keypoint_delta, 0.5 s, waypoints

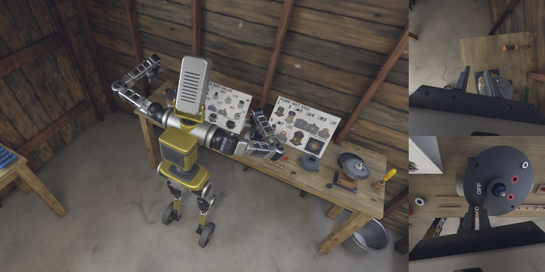R 349 1237 1115, 0 100 -1, 96 -1 -27, 9. L -340 1039 1450, -25 93 28, 75 0 66, 32. Base. Camera 1352, 2 75 67, 100 -2 0

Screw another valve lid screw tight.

R502500500523500512473500489 L500500500 B500500500
